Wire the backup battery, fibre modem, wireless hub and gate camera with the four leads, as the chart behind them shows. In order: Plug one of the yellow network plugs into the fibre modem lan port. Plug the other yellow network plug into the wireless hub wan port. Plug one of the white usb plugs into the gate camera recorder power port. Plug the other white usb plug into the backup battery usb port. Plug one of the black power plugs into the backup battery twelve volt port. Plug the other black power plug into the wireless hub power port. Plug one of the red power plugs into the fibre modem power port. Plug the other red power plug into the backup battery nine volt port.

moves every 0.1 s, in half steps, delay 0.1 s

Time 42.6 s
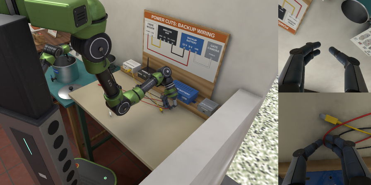C537 R555709491500600500430500572003t500488646i512509647m488507647e479665447 L403643573568507573435552555022t500520646i512481647m488481647e348667450

Rt500505500i500494500m500494500
Rt500506499i500493499m500494499
R497500499t500507499i500493499
Rt500506497i500495497m500494497
Rt500510495i500492496m500490496
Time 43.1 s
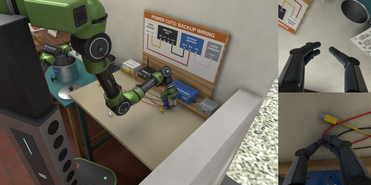C537 R555709491500600500430500572000t500490647i512506648m488505648e479665447 L403643573568507573435552555022t500520646i512481647m488481647e348667450

Rt500514493i500488494m500487494
hold
hold
hold
hold
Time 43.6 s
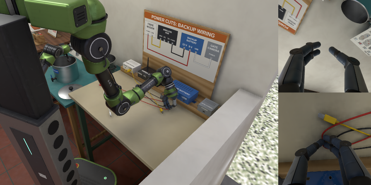C537 R555709491500600500430500572000t500491646i512504647m488503647e479665447 L403643573568507573435552555022t500520646i512481647m488481647e348667450

R497480497
R493462492500502500500i500490496
R482442483504508499500
R468434470510516497500
R453440458515524493500
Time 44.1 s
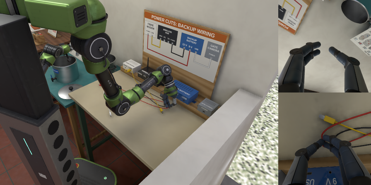C537 R553701489501600502433499574000t500491646i512503647m488503647e478666445 L403643573568507573435552555022t500520646i512481647m488481647e348667450

R444452449517532493500
R436470445518536490500
R432484444518538490500
R430496445517538488500
R428506445517538486500
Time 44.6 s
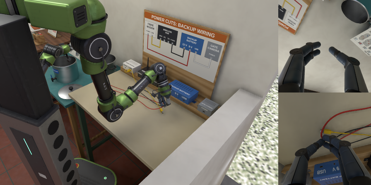C537 R542695480509599513450494587000t500491646i512503647m488503647e465669434 L403643573568507573435552555022t500520646i512481647m488481647e348667450

R426516446517536486500
R425526448515534487500
R426538452513530488500
R432548459510524491500
R448550468
